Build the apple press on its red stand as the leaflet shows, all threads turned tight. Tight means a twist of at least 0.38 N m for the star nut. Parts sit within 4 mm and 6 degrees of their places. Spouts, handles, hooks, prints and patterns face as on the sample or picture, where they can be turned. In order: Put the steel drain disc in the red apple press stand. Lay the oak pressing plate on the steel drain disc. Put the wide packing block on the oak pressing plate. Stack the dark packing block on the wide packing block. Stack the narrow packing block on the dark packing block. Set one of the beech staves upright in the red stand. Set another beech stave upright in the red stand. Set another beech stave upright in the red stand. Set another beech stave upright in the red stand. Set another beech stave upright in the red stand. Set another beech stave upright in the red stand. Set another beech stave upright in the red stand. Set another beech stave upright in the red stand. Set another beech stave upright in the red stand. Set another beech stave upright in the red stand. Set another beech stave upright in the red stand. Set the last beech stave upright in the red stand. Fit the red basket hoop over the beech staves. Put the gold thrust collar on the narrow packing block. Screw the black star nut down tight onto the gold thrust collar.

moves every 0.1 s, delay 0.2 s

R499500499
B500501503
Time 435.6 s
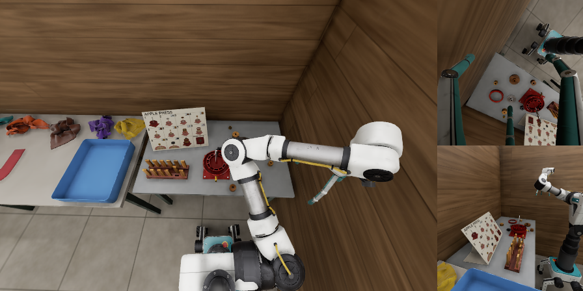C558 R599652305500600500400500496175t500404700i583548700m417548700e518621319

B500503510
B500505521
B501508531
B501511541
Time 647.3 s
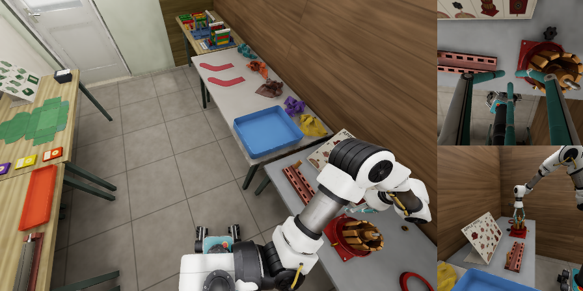C558 R664709294500600500492500400027t500480699i517510699m483510700e584588296

R476509550501525500500
R476509550501525500500
R476510549501525501500
R476510549500525501500
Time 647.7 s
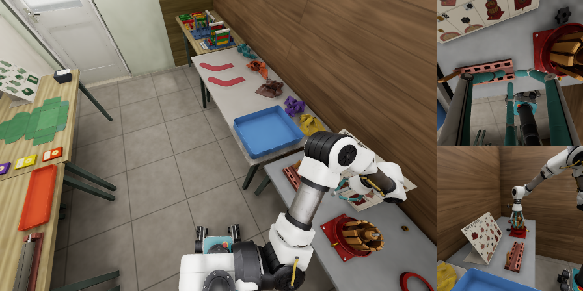C558 R657712311500600500463500407028t500480699i518510699m483510700e574596307

R477510550500525500500
R476510550500525500500
R476511550501526500500
R475511550501526500500
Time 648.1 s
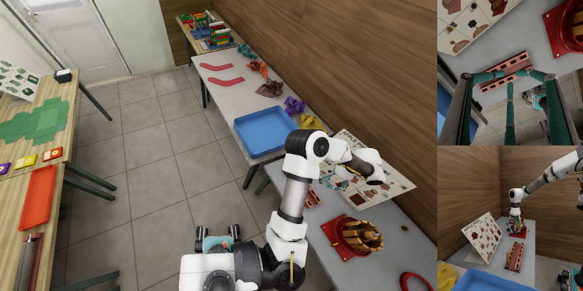C558 R649715327500600499438500421028t500480699i518510699m483510700e565604316

R476512550501525500500
R476513550501525500500
R476515551501524500500
R476518552501522500500
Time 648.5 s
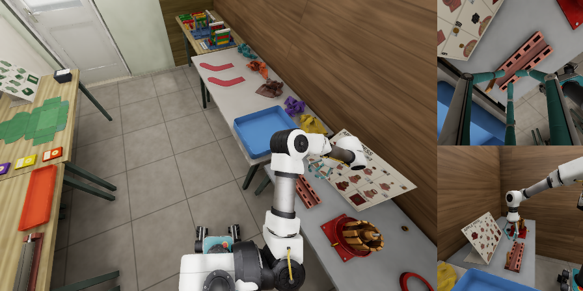C558 R641719344500600500418500443028t500480699i518510699m483510700e557613322

R479522545500516500500
R485524535500510500500
R491527520
R496528509
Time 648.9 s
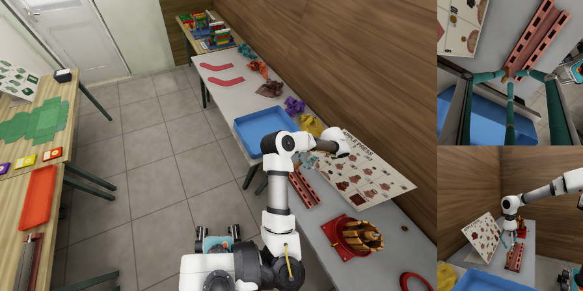C558 R635725359500600499408500460028t500480699i518510699m483510700e554620325

R498525501
R499518499
R499510499
hold
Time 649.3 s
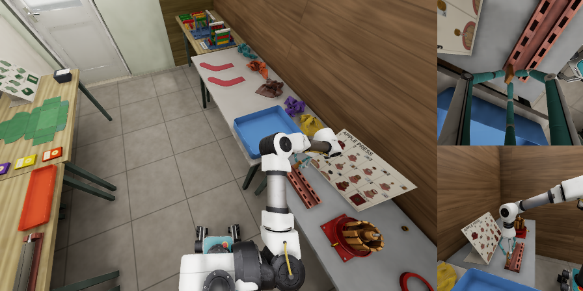C558 R634734363500600499407500462028t500480699i518510699m483510700e554627327

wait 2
Rt500502500i499499500m503498500
Rt500504500i497498500m504497500
Rt500504500m504497500
Rt500504500i497498500m505497500
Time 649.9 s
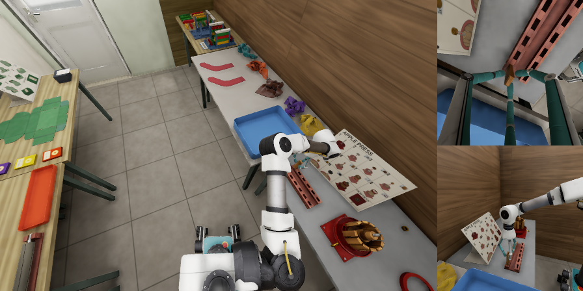C558 R634735363500600500407500462026t500481699i517510699m484510700e554628327

Rt500504500i497498500m505497500
Rt500504501i497498501m505497500
Rt500499500i497498500m500499499
Rt500503499m504497498
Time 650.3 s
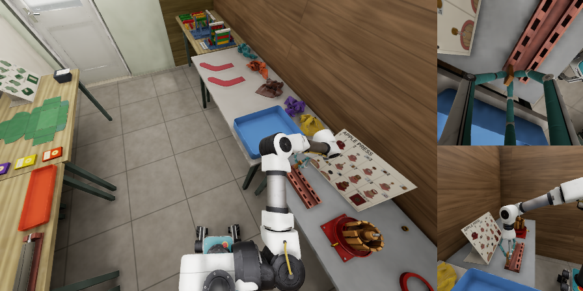C558 R634735363500600500407500462017t500485699i514508699m489507700e554628327

Rt500510496i491494496m511493495
Rt500517494i485491493m518489493
R499498498t500518493i483489492m517487492
R499489498t500518493i488489494m512486493
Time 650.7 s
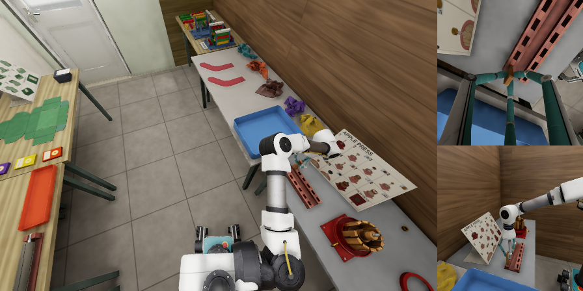C558 R634735363500600500407500462012t500485699i511507699m493506699e554628327

R499477499m510485494e502486495
R499459499t500516495i489489495e501477492
R498445498i490489495m510484494e501473491
R499437498
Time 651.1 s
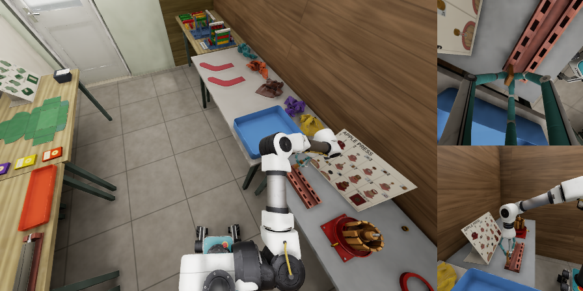C558 R634731362500600500407500462006t500487699i506506697m497506698e554624326

R499438498t500517494i491489495m509484494
R499450499
R499465499t500518493i491489495m508483494
R499481499
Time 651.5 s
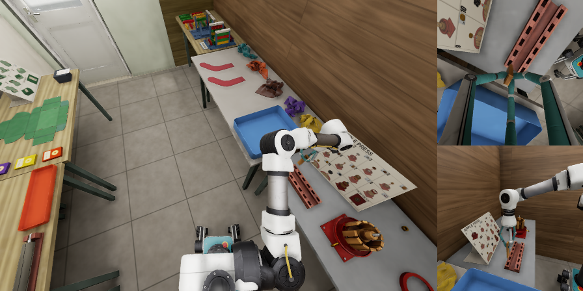C558 R634711363500600500407500462005t500486699i507505697m497505698e552615323

R499491499
Ri492489495m507483494
hold
Ri493489495m506482494
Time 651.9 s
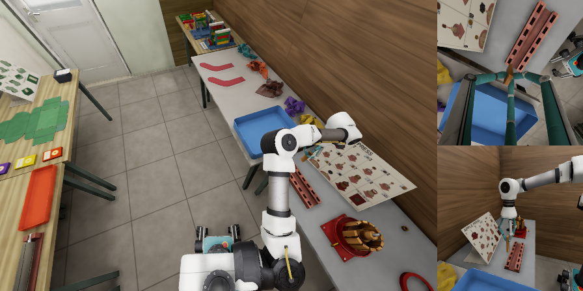C558 R634704363500600500407500462005t500486699i506504697m497504698e552613322

hold
R500500493501496500500
R504501484501490500500i494489496
R507500473500484500500
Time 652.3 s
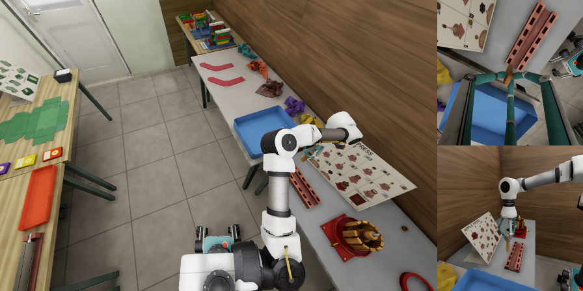C558 R634704363500600500407500462005t500485699i506504697m497504698e551613322

R510501466500479500500
R510501463500477500500t500520493i495489497m505483495
R511501462500476500500
R511501461500476500500
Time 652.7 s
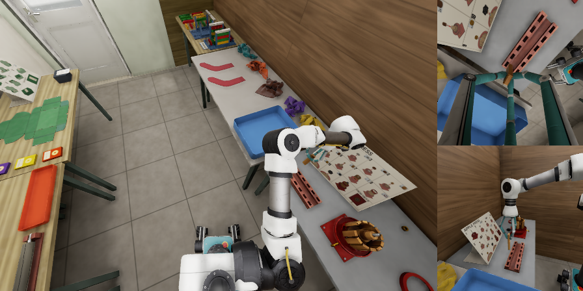C558 R636704356500600500414500449005t500485699i507504697m497504698e552610320

R511500461500476499500
R510500462500476499500i495488496m505484495e516481486
R510501462499476499500
R511501462499476500500
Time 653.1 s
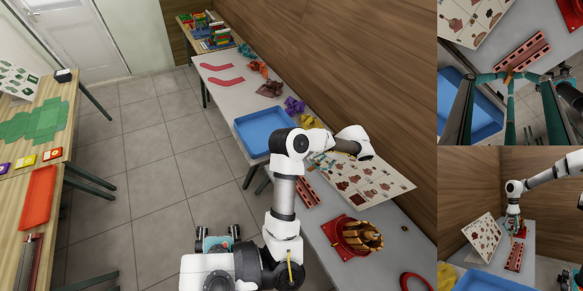C558 R641705342500600501434500425005t500485699i507504698m497504698e556601315

R511502461499476500500
R511501462500476500500
R510501461500476500500
R511501462500476500500
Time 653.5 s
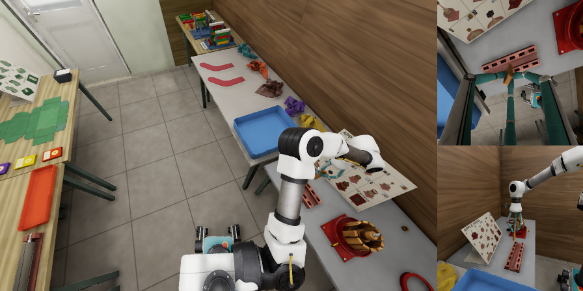C558 R645705329500600500458500409005t500485699i507503698m497504698e562594309

R511502462500476500500
R511502462500476499500
R511502462500476499500
R510502461500476500500
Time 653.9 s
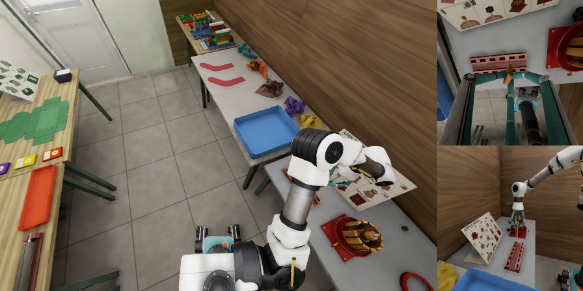C558 R648705319499600500481500402005t500485699i507503698m497504698e567590304

R510502462499476500500
R510503462499476500500
R511503462500476499500
R511503462500476500500
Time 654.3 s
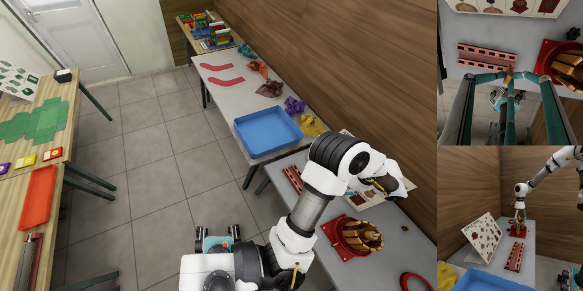C558 R652706306500600500509500400005t500485699i507503698m497504698e574584296

R511503461500476500500
R512503461500476500500
R512504462500476500500e524496477
R512504462500476500500t500521492i496488496e522499482
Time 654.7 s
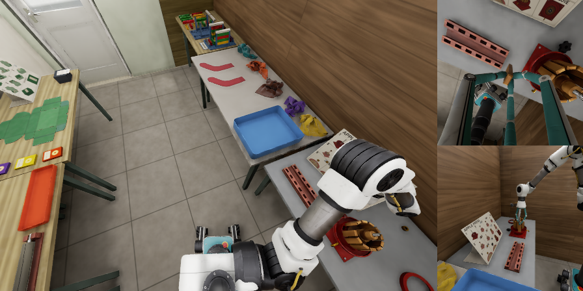C558 R657707292500600500539500408005t500485699i507503698m497504698e584578283

R512504464499476499500e521500481
R514505463499476499500e525500475
R518505461500476500500e528501469
R521507463500480500500e531505472
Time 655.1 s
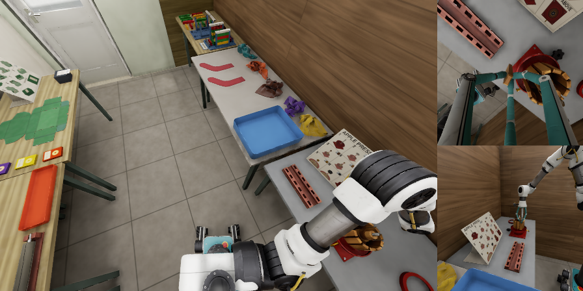C558 R661708280500600500563500423005t500485699i507503698m497504698e590577275

R522510470500487500500e530509479
R517512480500493500500e524510488
R510512490
R503509495
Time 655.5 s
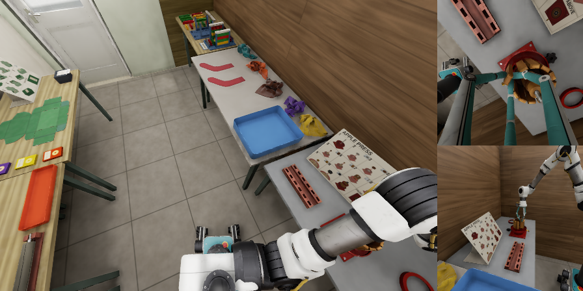C558 R667710271500600500578501437005t500485699i507503698m497504698e597577268

R500505498
R499502499500500499500
hold
hold
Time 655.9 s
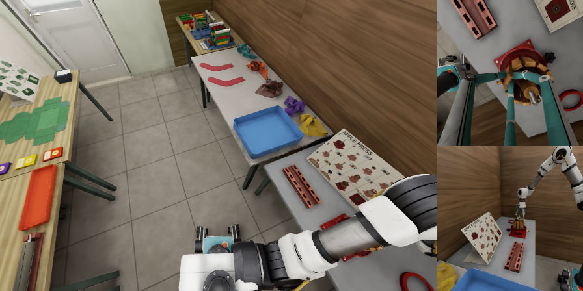C558 R670714268499600500579501439005t500485699i507503698m497504698e601579266

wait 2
R499502498
R499503498
R499505498
R499506499
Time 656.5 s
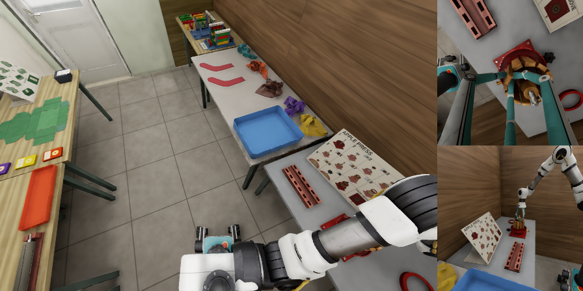C558 R670714268500600500579500439005t500485699i507503698m497504698e601579266

R499507499
R499507499
R499507498
R499508498
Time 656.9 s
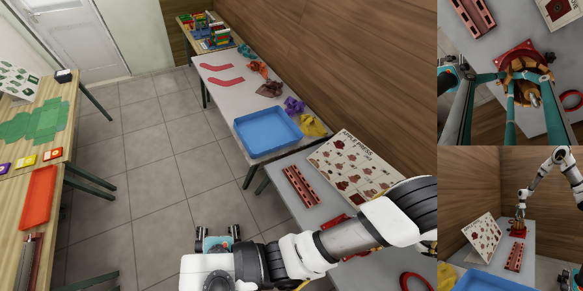C558 R670716268500600500579500439005t500485699i507503698m497504698e602580266

R499508498
R500508498
R500508498
R500507498
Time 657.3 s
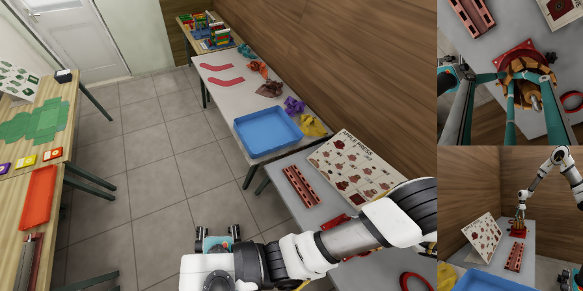C558 R670718268500600500579500439005t500485699i507503698m497504698e604581265

R499507499
R499507499
hold
hold
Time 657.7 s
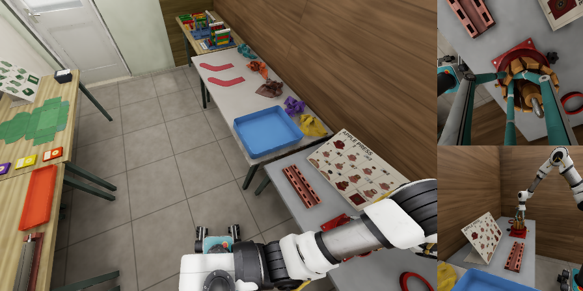C558 R671721267500600500579500439005t500485699i507503698m497504698e606582265

hold
Rt500516494i496492497m505491497
R499500499t500505498i499497499m501496499
Rt500499500i501500500m499500500
R499497499t500499500i501500500m499500500
R499490499t500499500i502501500m498501500
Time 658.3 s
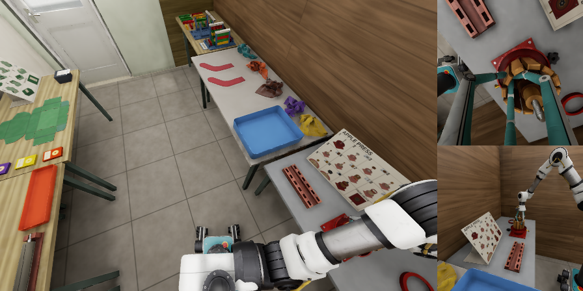C558 R671721267500600500579500439007t500484699i507504698m496504698e606582265

R499481499t500498500i502501500m497501500
R499467499t500495500i507504500m492503500
R499455499t500494500i507504501m489505501
R498446499t500497500i507504501e474486508
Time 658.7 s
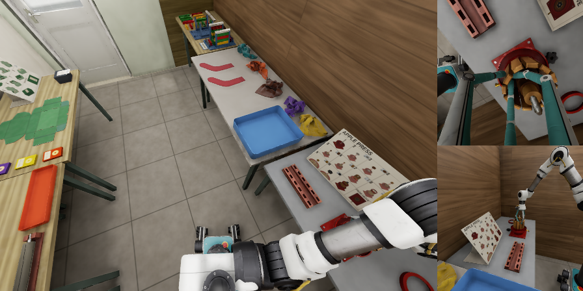C558 R671716267500600500579500439014t500480699i510506698m493506698e603580265

R498444499t500501500i504502501m494503501
R498450498t500503500i502501501
R499460499
R499475498
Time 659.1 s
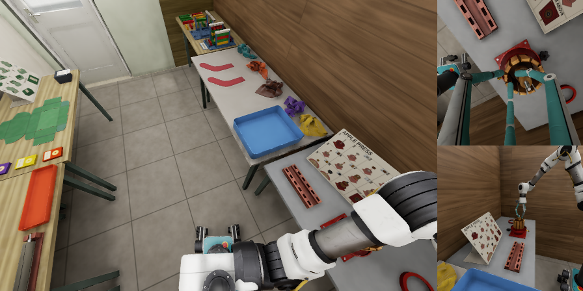C558 R671698267500600500579500439028t500479699i517510699m483510699e593574267

R499488499
hold
hold
hold
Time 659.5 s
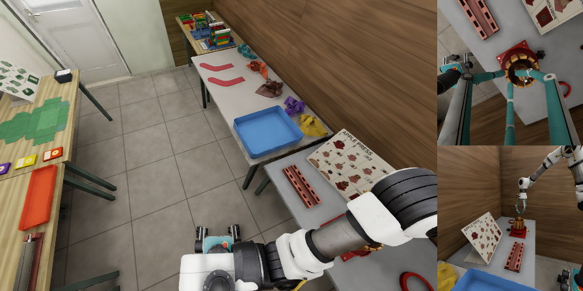C558 R671692267500600500579500439027t500480699i517510699m483511699e590573267

hold
hold
B498498499
B493491497
B486480494
